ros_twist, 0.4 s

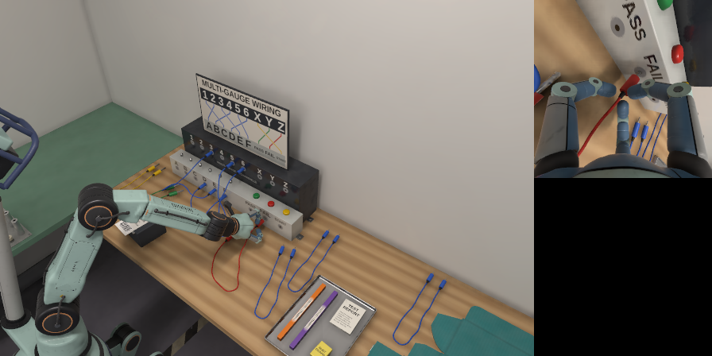R 623 -240 42, 77 -1 -64, 31 -87 39, 20, tips 0 -19 132, 13 8 130, -17 10 133. Base. Camera -168 -976 1186, 58 50 -65, 64 -77 -3

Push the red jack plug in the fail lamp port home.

twist: {linear: {x: -0.001, y: 0.000, z: -0.001}, angular: {x: 0.00, y: 0.00, z: 0.00}}
gripper: {position: 0.015}
thumb: {thumb_x: 0.000, thumb_y: 0.012, thumb_z: 0.003}
index: {index_x: 0.005, index_y: 0.003, index_z: 0.005}
middle: {middle_x: 0.013, middle_y: -0.007, middle_z: 0.000}
cmd_vel: {linear: {x: 0.000, y: 0.000}, angular: {z: 0.000}}
